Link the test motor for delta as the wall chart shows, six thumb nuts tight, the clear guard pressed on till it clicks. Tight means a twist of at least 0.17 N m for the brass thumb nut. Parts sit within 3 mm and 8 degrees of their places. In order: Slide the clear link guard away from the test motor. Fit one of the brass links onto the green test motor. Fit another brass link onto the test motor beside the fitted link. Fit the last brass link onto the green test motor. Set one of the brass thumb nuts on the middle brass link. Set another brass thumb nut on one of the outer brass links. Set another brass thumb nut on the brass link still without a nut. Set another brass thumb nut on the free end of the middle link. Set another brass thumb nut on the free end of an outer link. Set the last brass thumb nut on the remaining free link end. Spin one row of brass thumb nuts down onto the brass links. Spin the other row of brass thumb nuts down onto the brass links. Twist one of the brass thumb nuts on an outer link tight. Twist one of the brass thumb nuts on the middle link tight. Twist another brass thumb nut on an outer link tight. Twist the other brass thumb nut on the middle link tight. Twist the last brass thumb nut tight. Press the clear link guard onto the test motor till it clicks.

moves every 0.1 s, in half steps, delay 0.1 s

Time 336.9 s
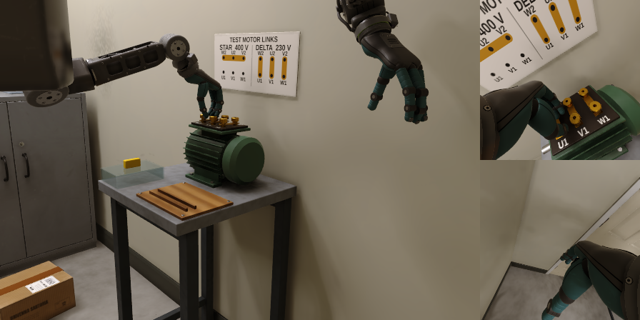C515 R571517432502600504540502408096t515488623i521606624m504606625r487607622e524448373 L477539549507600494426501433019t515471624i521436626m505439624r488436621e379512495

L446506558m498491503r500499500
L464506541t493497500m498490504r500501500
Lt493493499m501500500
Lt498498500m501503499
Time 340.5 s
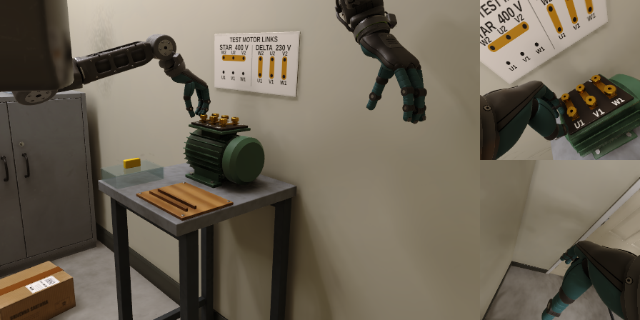C515 R571517432502600504540503409096t515488623i521606624m504606625r487607622e524448373 L467539554506600494427500432020t514471624i521436625m504435626r487435622e373511493

L567500423i501502500
L571504417i501507499m500502499
L569506415m500505498
L567504417r501503499
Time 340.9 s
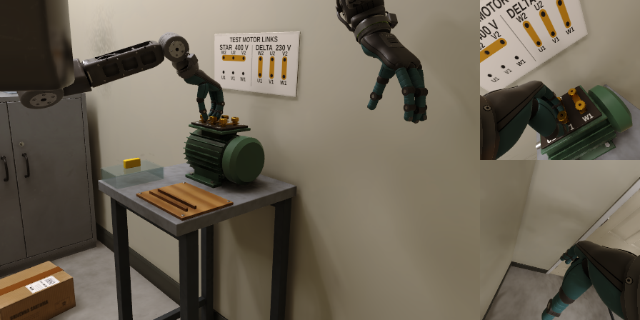C515 R571517432502600504540503408096t515488623i521606624m504606625r487607622e524448373 L480539540506600495427501432025t515471624i521432626m504430626r487433622e376514493

L567504419
L567504421m500501500r501506499
L559504460m501506499r500501500
L540504506
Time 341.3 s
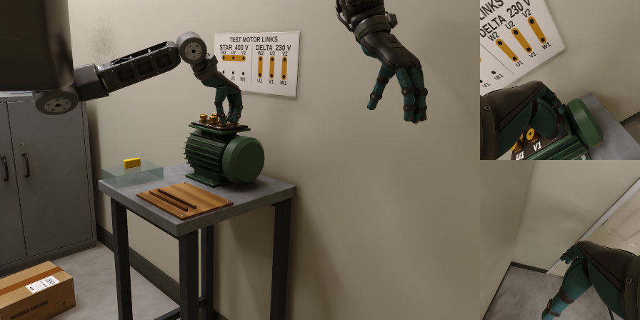C515 R571517432502600504540502408096t515488623i521606624m504606625r487607622e524448373 L493539525506600494427500432021t515471624i521435625m504434625r487433622e386517494

L498498550m500501500
L457498568i500499500m500499500
L431502575m500499500
L425506579r499496501
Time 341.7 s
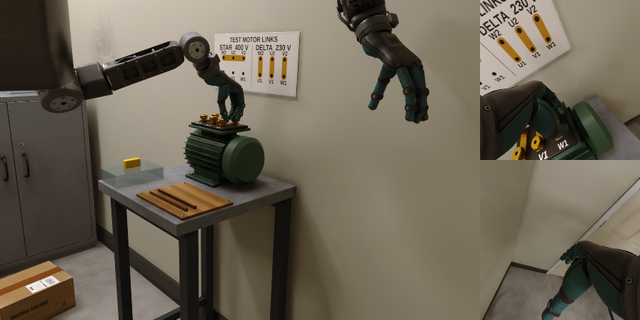C515 R572517431502600504540502408096t515488623i521606624m504606625r487607622e524448373 L492538534507600493426501433019t517471624i521435625m505440623r488436621e388516495

L423506587t494499500m499495502r500499500
L427500587t493495499
L429504581t493496499m499495502
L433502573t494493499
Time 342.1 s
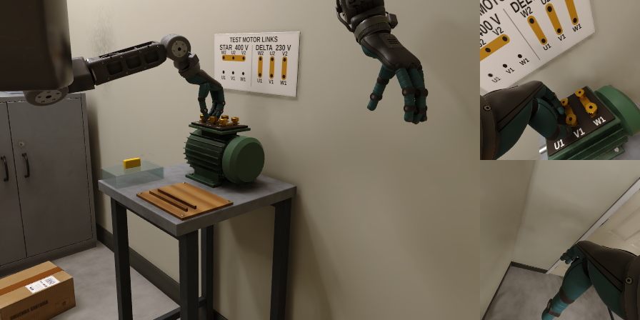C515 R571517432502600504540502408096t515488623i521606624m504606625r487607622e524448373 L477538550507600494426501432023t517474625i521435625m505438624r488436621e379512495

L439506536t496496499
L460500496t495492499
L504502452t500499500
L543504432
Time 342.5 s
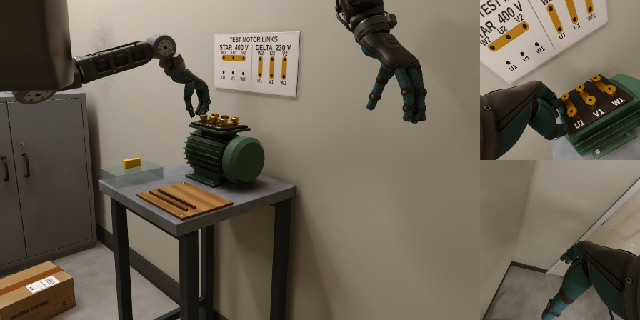C515 R571517432502600504540503409096t515488623i521606624m504606625r487607622e524448373 L467539554506600494427500432021t514470624i521435625m504434625r488435621e372511493

L565502423t501501500i500503500m500501500
L569502417i500508499
L569504415i500502500
L569506417
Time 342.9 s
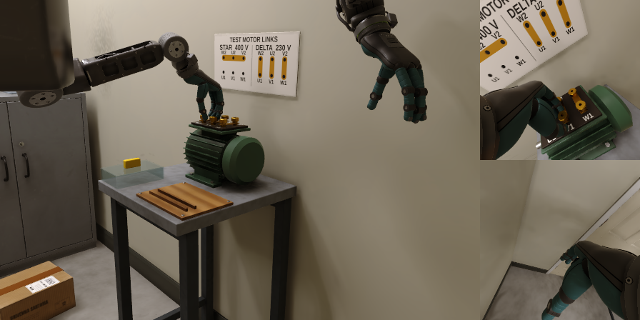C515 R571517432502600504540503408096t515488623i521606624m504606625r487607622e524448373 L479539540506600495427501432025t515471624i521432626m503431627r488433622e376513493

L569504419m501507498
L567504421m501501499r500505499
L558504456i500503499m502506498r500501500
L540504504r501505499
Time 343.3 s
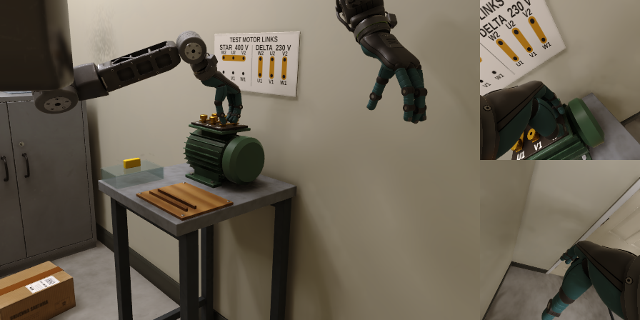C515 R571517432502600504540502408096t515488623i521606624m504606625r487607622e524448373 L493539525506600494427500432021t515471624i521435626m504435625r487432622e386517494

L498498550i500499500m499500500
L457498568i500499500m499499500
L433502575r499497501
L425506579m499497502
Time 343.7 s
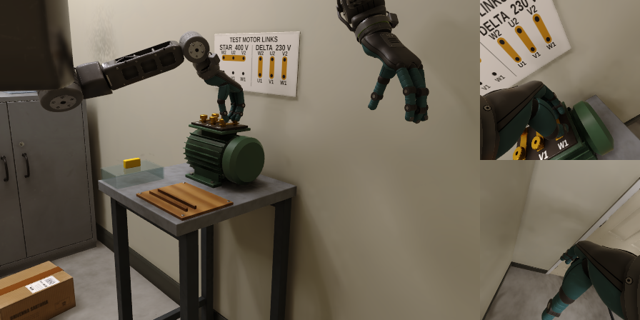C515 R572517431502600504540502408096t515488623i521606624m504606625r487607622e524448373 L492538534507600493426501433019t518471624i521435625m505440623r488436621e388515496

L421506587t493502501m499495503
L415510593t480501502m500499501
L423512581t491499500
L433508571t489492499
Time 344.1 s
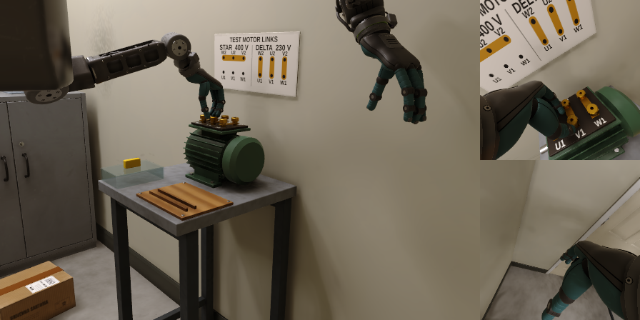C515 R571517432502600504540503409096t515488623i521606624m504606625r487607622e524448373 L477538550507600493426500432024t520476626i521435625m504438624r488435622e379511496

L443506532t493495499
L460500494t492493498
L502502452t498498499
L543502432t501500500
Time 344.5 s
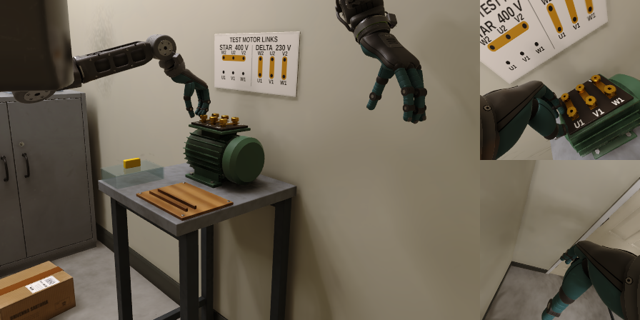C515 R571517432502600504540503409096t515488623i521606624m504606625r487607622e524448373 L466539554506600494427500432021t513471624i521435625m504435626r488434622e372510493

L569500423
L571504417t502501500i501508499
L569506415m501505498
L567506417i500506499r501503499
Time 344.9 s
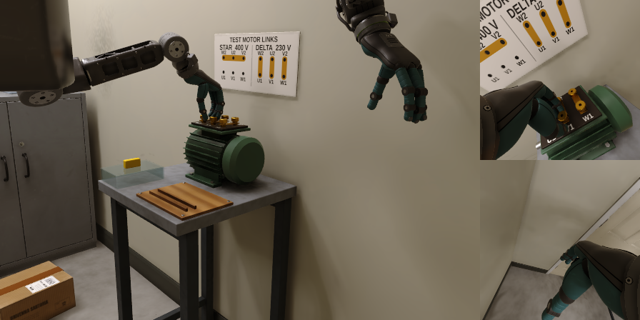C515 R571517432502600504540502408096t515488623i521606624m504606625r487607622e524448373 L480539540506600495427501432025t515471624i521432626m503430627r487433622e376512494

L567504419m501507498
L569504419m500501500r501506499
L560504456r500501500
L540502504i501500500r500505499
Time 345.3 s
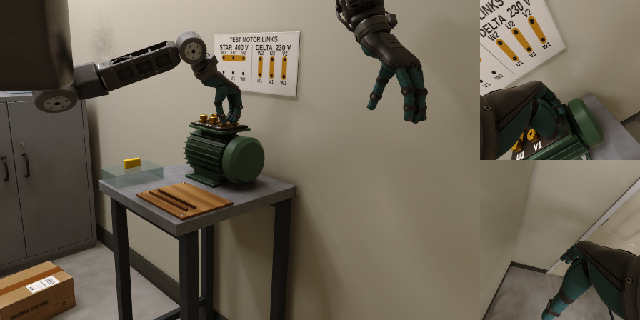C515 R571517432502600504540502408096t515488623i521606624m504606625r487607622e524448373 L494539525506600494427500432022t515471624i521436625m504435626r488433622e385516494

L496498552i500499500
L457498570
L433502575
L425508579r500497501
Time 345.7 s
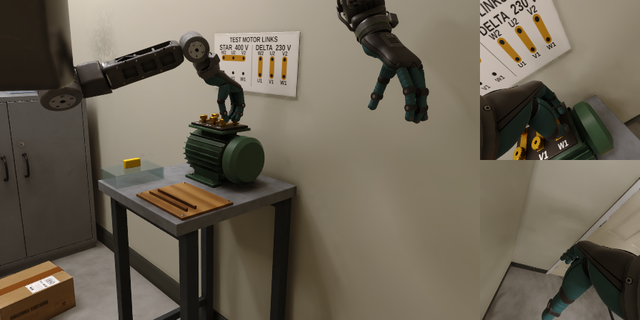C515 R572517431502600504540502408096t515488623i521606624m504606625r487607622e524448373 L492538534507600493426501433019t517471624i521435625m505440623r487436621e387515496

L421508585t493501501m499495502
L417510591t482499501
L427510579
L437506572t488492499
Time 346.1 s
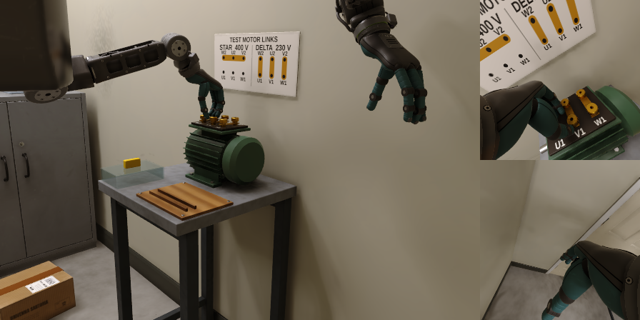C515 R571517432502600504540503409096t515488623i521606624m504606625r487607622e524448373 L477538550507600493426500432023t519475625i521435625m505438624r488435621e378511496

L458506550t494496499
L481498527t492492499
L498498504t500498500
Lt501500500
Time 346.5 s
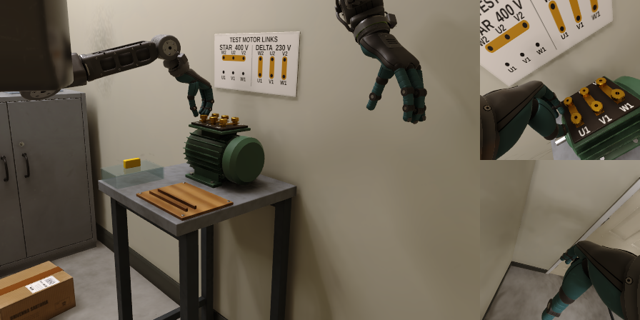C515 R571517432502600504540503409096t515488623i521606624m504606625r487607622e524448373 L469539558506600494427500432021t513471624i521435625m504434626r488435622e375509496

Lt502501500m500501500
hold
L502494498
L504482496
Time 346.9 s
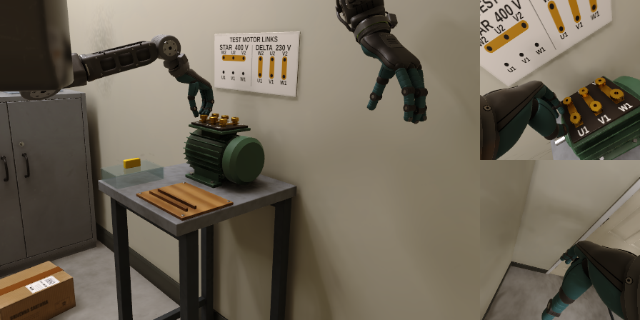C515 R571517432502600504540503408096t515488623i521606624m504606625r487607622e524448373 L469539558506600494427500432022t515471624i521435625m504435626r488435622e375509496

L508470490
L515464483
L519468479
L517478483
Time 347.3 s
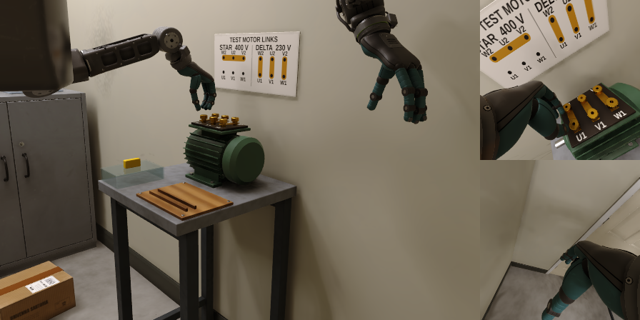C515 R571517432502600504540503408096t515488623i521606624m504606625r487607622e524448373 L472533555506600494427500432022t515472624i521435625m504435626r488435622e375507497

L510488490
L504494496
hold
hold
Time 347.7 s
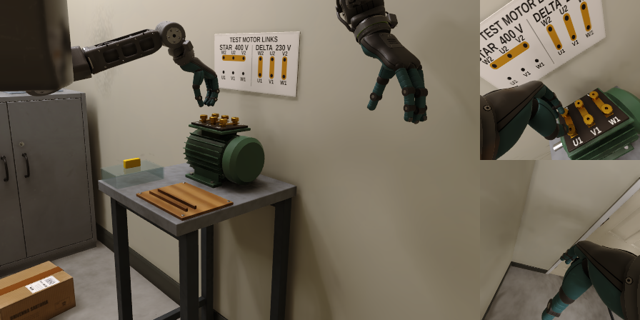C515 R571517432502600504540503408096t515488623i521606624m504606625r487607622e524448373 L474530553506600494427500432022t515472624i521435625m504435626r488435622e376506498

hold
hold
hold
L502502500
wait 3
Lt500501500i500498501m500499500
Lt500509502i501489503m500493501r500505497
Lt500521502i502474502m501480502r501518485
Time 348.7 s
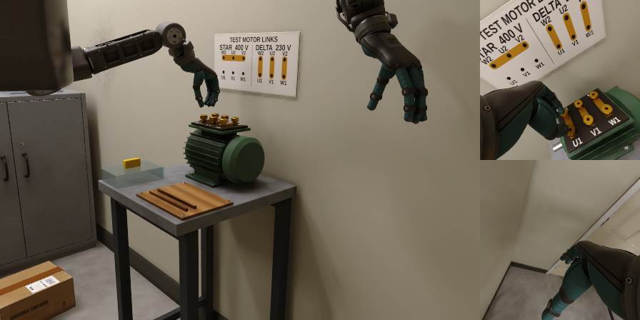C515 R571517432502600504540502408096t515488623i521606624m504606625r487607622e524448373 L474531553506600494427500432023t515472624i521434626m504435626r488435622e377506498

Lt500533500i502470500m502472502r502526465
Lt501528498i502472496m502471500r502520456
Lt500520497m502481499r501506465
Lt500510497i501492497m501486497r500498481
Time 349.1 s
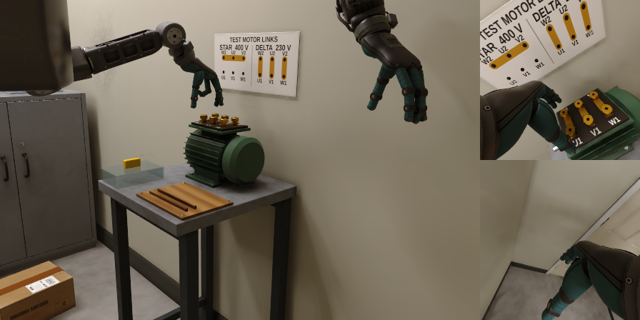C515 R571517432502600504540503408096t515488623i521606624m504606625r487607622e524448373 L474531553506600494427500432088t515505625i523400626m506404628r490462580e377506498

Li500497499r500499491
Li500500501r500500495
L500498498t500491502i500507502m500505500
L496494494500496500500t500483501i500516501m500513500
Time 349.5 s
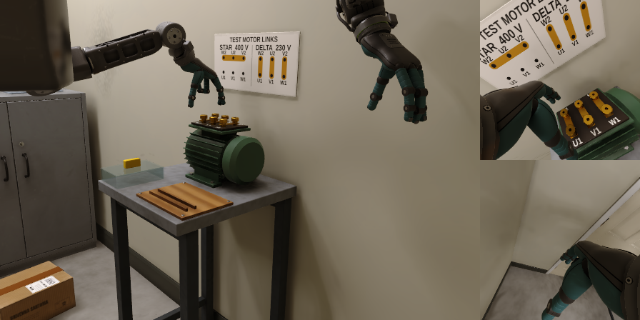C515 R571517432502600504540503408096t515488623i521606624m504606625r487607622e524448373 L474531553506600494427500432096t515511623i524395624m506394625r490460566e377506498

L492492492502490500500t500484501
L488494490502482502500t500489500i500510500m500512500
L487498486502476502500t500487500i500512500m500512500
L487504486502470502500t500486500i500512500m500512500
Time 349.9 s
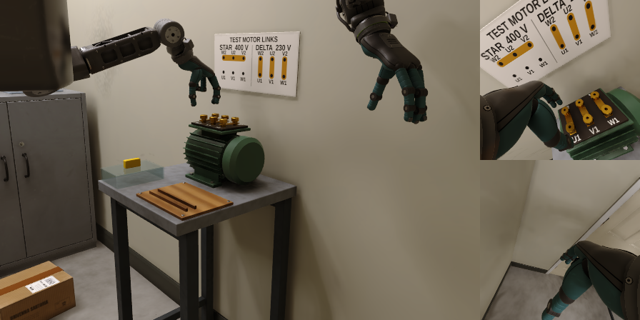C515 R571517432502600504540503408096t515488623i521606624m504606625r487607622e524448373 L472529552506600495433500425068t515494624i524412626m506409625r490460566e375507497

L490508490502466502500t500488500i500511500m500512500
L494512494500466504500t500490500i500511500m500512500
L496514496500466504500t500498500i500505500m500511500
L498514498502466504500t500498500i500505500m500505500
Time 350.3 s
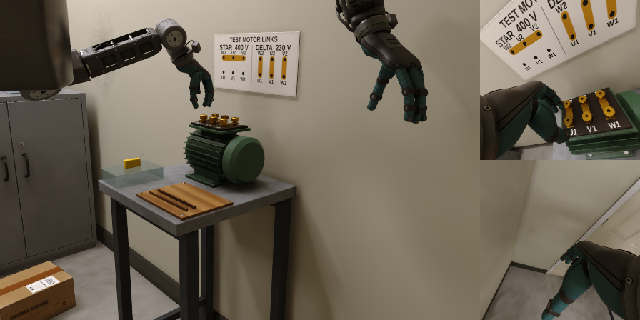C515 R571517432502600504540502408096t515488623i521606624m504606625r487607622e524448373 L470531550505600497453500412038t515479625i524427626m506425625r490460566e375509496

L500516498502466504500m500501500
L502516500502466502500t500493499i500505499m500502499r500500499
L504514504500466502500t500497499i500502499r501500500
L504514504500468504500t501491498i499504499m500506499r500500498
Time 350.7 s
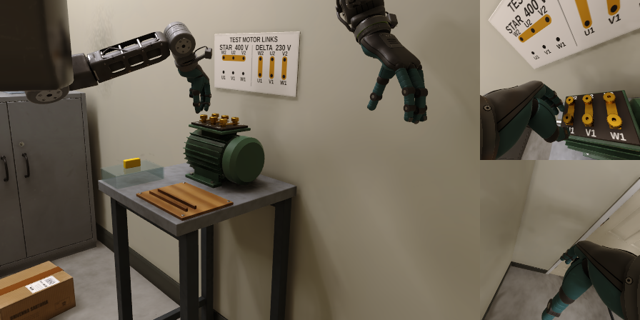C515 R571517432502600504540502408096t515488623i521606624m504606625r487607622e524448373 L470534550503600500477501403031t515476624i524431625m506429625r490460565e379511496

L506516506500468504500t500502501i500498501m500500501r500500501
L506516504500472504500i500498501
L504514504500478502500
L502512504500484502500
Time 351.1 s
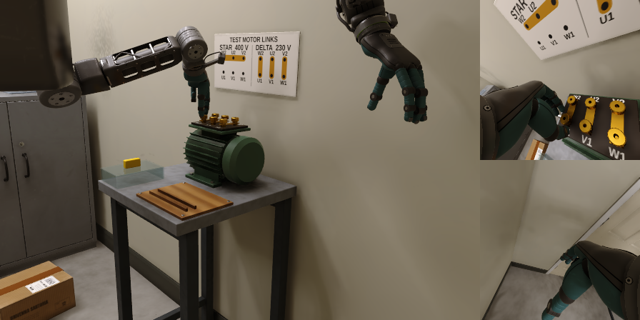C515 R571517432502600504540502408096t515488623i521606624m504606625r487607622e524448373 L471538551501600500499500400030t515476625i523431626m506430625r490460566e386513497

L502512504500490502500
L502508502
hold
hold
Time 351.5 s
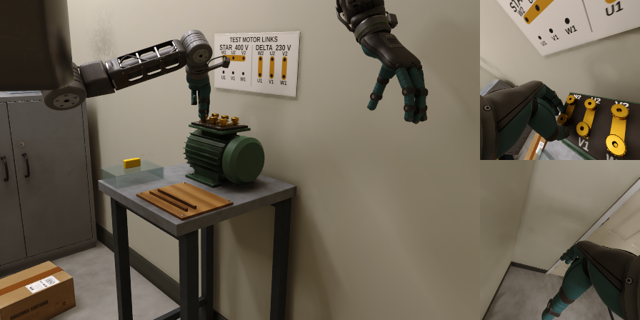C515 R571517432502600504540502408096t515488623i521606624m504606625r487607622e524448373 L472540551500600500505500400032t515476625i523430626m506430625r490460566e389514497

L500500500
hold
hold
hold
L502500498
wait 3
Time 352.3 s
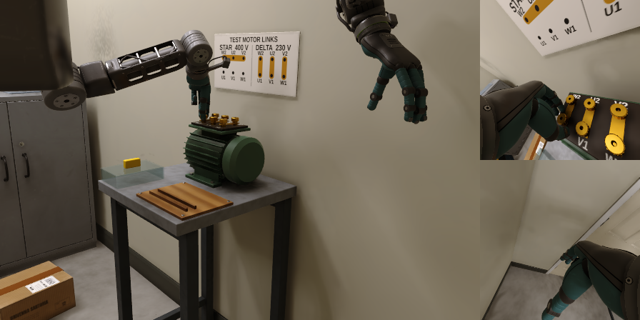C515 R571517432502600504540502408096t515488623i521606624m504606625r487607622e524448373 L472540551500600500505500400032t515476625i523430626m506430625r490460566e390515497

Lt500493500i500506500m500505500
hold
Lt500493500i500506500m500505500
Lt500494500i500506500m500506500
Lt500499500i500506500m500505500
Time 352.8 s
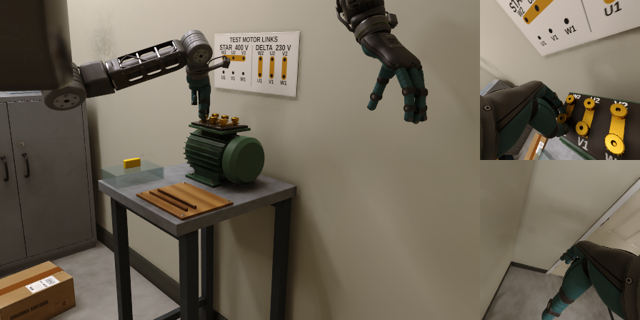C515 R571517432502600504540502408096t515488623i521606624m504606625r487607622e524448373 L472540551500600500505500400020t515470625i524436626m506435626r490460566e390515497

Li500502499m500506499
Lt500500499i500501499m500506500
Lt501490498i499505499m500502499
Lt502479494i499511498m500506497r500500497
Lt502475492i498513496m499508495
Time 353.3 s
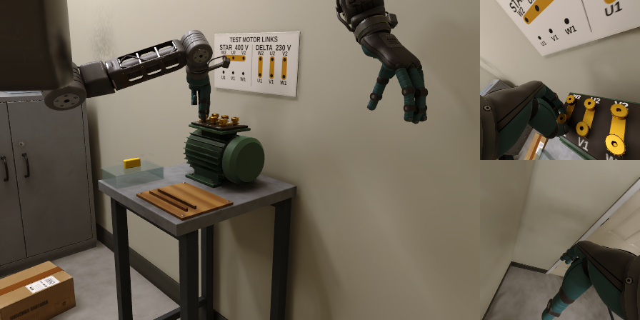C515 R571517432502600504540503408096t515488623i521606624m504606625r487607622e524448373 L472540551500600500505500400016t515471625i524439626m506440626r490460566e390515497

L500500500500508500500r500500497
L500502500500544500500t503477492i497513495m499510496r500500497
L500502500500584500500m500509496r500500497
L500500500500604500500t503476491i498514495r500500497
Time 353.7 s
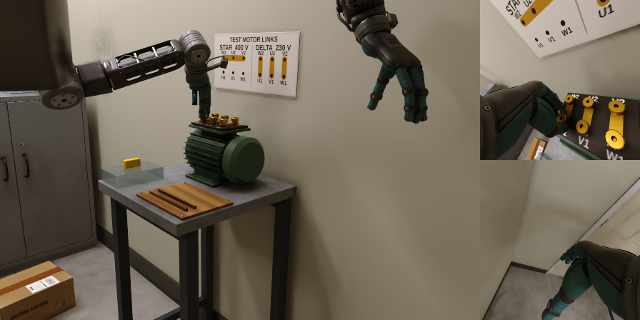C515 R572517432502600504540502408096t515488623i521606624m504606625r487607622e524448373 L472540551500600500492500400013t515468625i524439626m505441625r490460563e386513497

L502500498500608500500t500473490i498517494m500508496r500500497
L502500500500604500500t498472488i497518493m500509496
L504500500498598498500t496472488i496519493r500499497
L504500498498594498500t494473488
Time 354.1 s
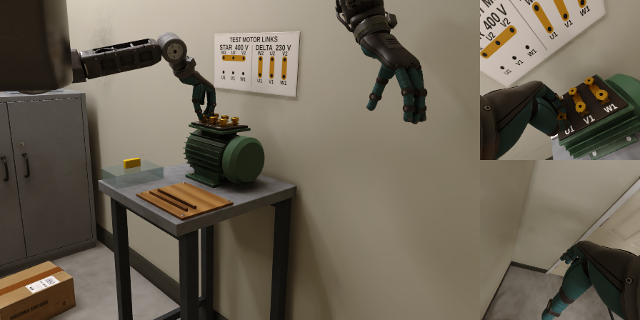C515 R571517432502600504540503408096t515488623i521606624m504606625r487607622e524448373 L471540551499600500426500433010t521466624i525439626m505443624r490460559e372505497

L504500498500594500500t492473488
L504500496500598500500t490473488i495520492m501506497r500499499
L502498496498602500500t488474489i495521492
L502498494498590500500t485474489m501503498r500499499
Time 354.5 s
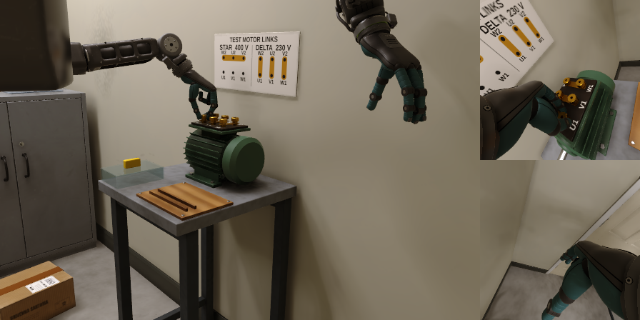C515 R571517432502600504540503408096t515488623i521606624m504606625r487607622e524448373 L472540552500600501400500495008t526464624i525437627m505447623r490458557e375500502

L502496492500554500500t482475489i497523491r500499499
Lt479476489m501500499
L500498490
hold
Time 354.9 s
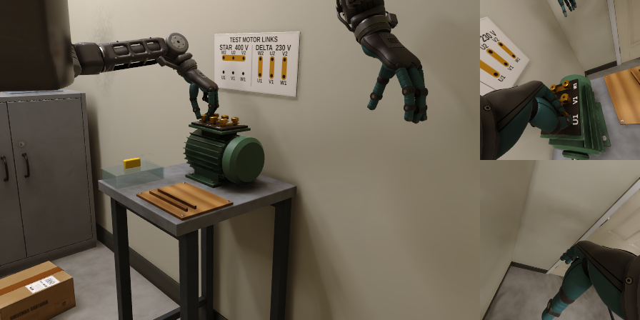C515 R571517432502600504540503408096t515488623i521606624m504606625r487607622e524448373 L472540552501600501406501535005t529462623i522436627m505449623r490457556e384499505

L500498490498500502500t489485495i500514496
L500498490498488502500t497498500i500502500m501500500
L500498490498478502500t500502500i500498500m500498500
L500496490498470502500t499503500i499496500m500496500
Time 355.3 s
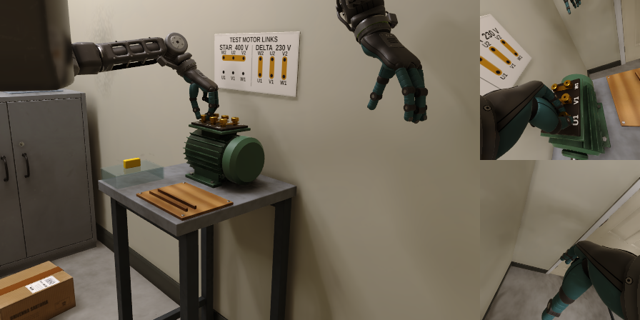C515 R571517432502600504540503408096t515488623i521606624m504606625r487607622e524448373 L472540552501600501404500528007t530464624i523435627m506448623r490457555e383499504

L500492490498462502500t496508500i499493499m499489500r500501502
L502480490500454500500t491513500i500492498m500482501r500501505
L504474490500444500500t489510501i501497499m501481502r500502507e464492489
L508482488500432500500t490506501m501489502r500502507e467498487
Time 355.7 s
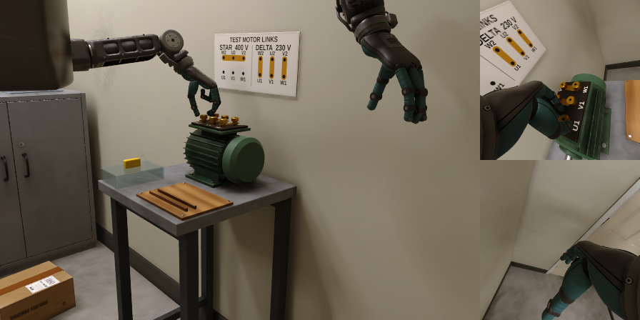C515 R571517432502600504540503408096t515488623i521606624m504606625r487607622e524448373 L472537551500600501400500498028t524473624i522428626m505434624r490458559e376498503

L513490483500422500500i501502500m501498501r500501505e481514485
L517496479500416500500t497500500i501502500m501503500e498522488
L521498477500410498500t498499500r500500502e514524493
L521500479500406498500e534526501
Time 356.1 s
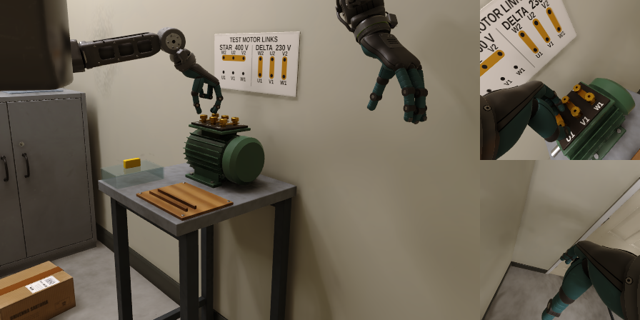C515 R571517432502600504540502408096t515488623i521606624m504606625r487607622e524448373 L475535548499600500417500444033t516477625i524429626m506429625r490459565e372500500

L519500481500404500500e556534504
L519504481500408500500
L517508483502420500500
L510518490502438500500
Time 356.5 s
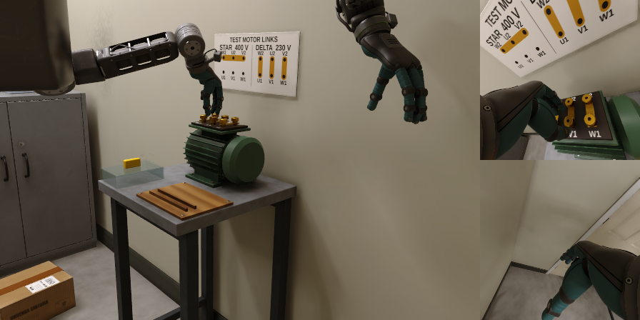C515 R571517432502600504540502408096t515488623i521606624m504606625r487607622e524448373 L479536543500600500470500405031t515476625i524430626m507430625r490460566e382507500

L502524496500458500500
L498520500500478500500
L498510502
hold
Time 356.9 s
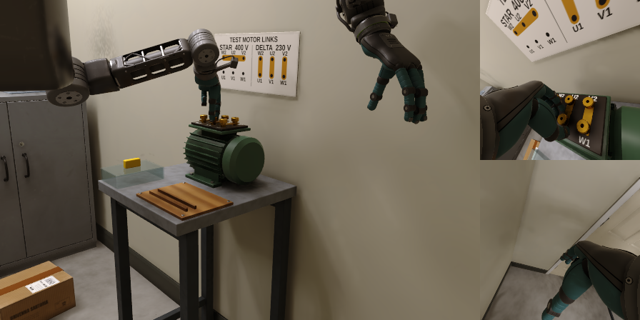C515 R571517432502600504540502408096t515488623i521606624m504606625r487607622e524448373 L480539543500600501496501400031t515476625i524430626m507430625r490460566e392513499

L500502500
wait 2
Lt500495500i500506500m500505500
hold
Lt500495500i500506500m500505500
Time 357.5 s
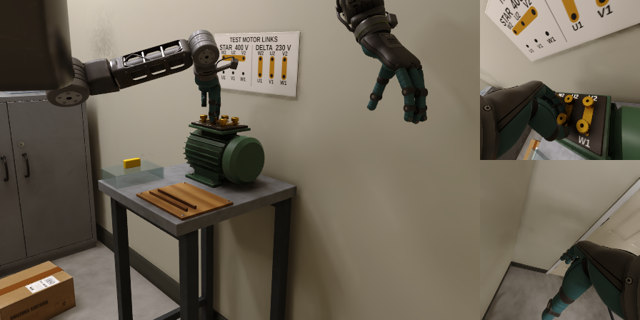C515 R571517432502600504540503408096t515488623i521606624m504606625r487607622e524448373 L480540543500600501496501400026t515474625i524433626m507433625r490460566e392513499

Lt500495500i500506500m500505500
Lt500495500i500506500m500505500
Lt500500499i500507499m500505500
Lt500500499i499501499m500505500
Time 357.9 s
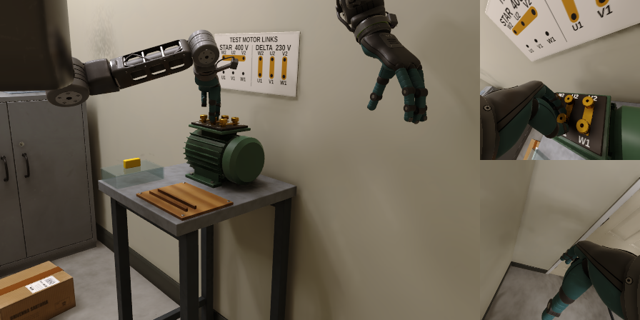C515 R571517432502600504540503408096t515488623i521606624m504606625r487607622e524448373 L480540543500600501496501400017t515470625i525439626m507439625r490460566e392513499

Lt500496499i499504499m499500500
Lt501484497i498508498m499504498r500500499
Lt502475492i498513496m499508495r500500497
L500500500500508500500t502478493
L500500502498544500500i498514495m500509496r500500497
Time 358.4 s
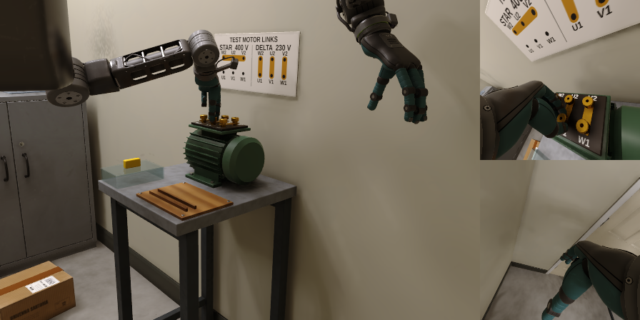C515 R571517432502600504540502408096t515488623i521606624m504606625r487607622e524448373 L480540542500600500496500400013t515468624i524439626m506440625r490460564e392513499

L500500502498580500500r500500497
L498500500500596500500t502479493i497512496m500508497
L500500500500598500500t501476491i496513495m500508496r500500497
L500500500500596500500t501474490i496515495m500510496r500499497
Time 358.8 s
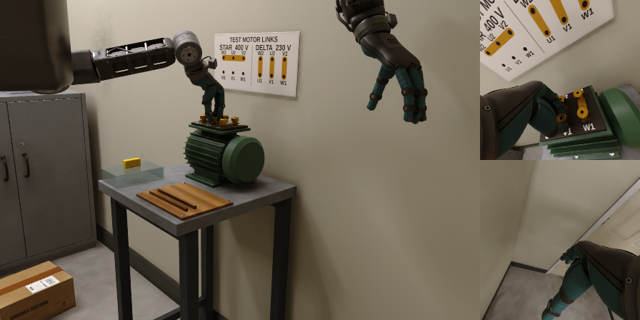C515 R571517432502600504540503408096t515488623i521606624m504606625r487607622e524448373 L480540543499600500443500418012t517468625i525440626m506441625r490460561e380506500

L500500500500594500500t500471488i496518493m500511495
L502500500500592500500t498479493i497515495m500507497r500499497
L502500498500590500500t496478492i497516494m500507497r500499498e509472516
L500500496498590500500t494475490i497518493m500507496
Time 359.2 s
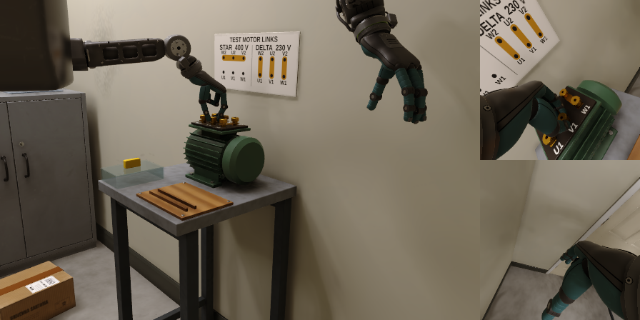C515 R571517432502600504540503408096t515488623i521606624m504606625r487607622e524448373 L480540543499600501404499472012t521467625i524439626m506443624r490458557e374497502

L500500496498594500500t493472488i497519492m500508496r500499499
L500500496498598500500i497521492r500499499
L500500494500598500500t490474489
L500498492500572500500t487475489
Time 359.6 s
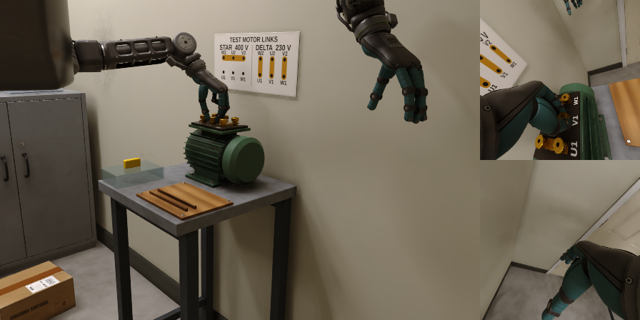C515 R571517432502600504540502408096t515488623i521606624m504606625r487607622e524448373 L480540544500600500407500538009t525465624i524437627m506445624r490457556e383497505

L498498492500536502500
Lt482475488m500504497
hold
hold
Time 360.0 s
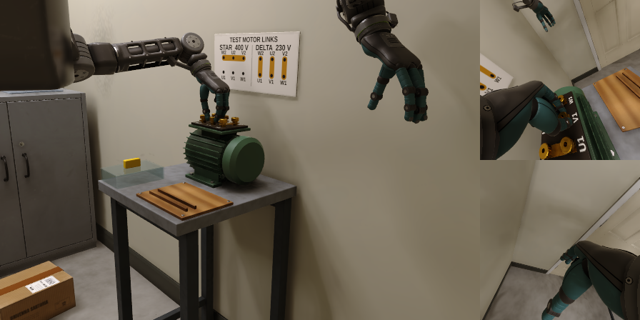C515 R572517432502600504540502408096t515488623i521606624m504606625r487607622e524448373 L480540544501600501418500558008t526465624i524437627m505446624r490457555e392499507

Le506512496
Le516530487
Le523540483
L498498492e527540481
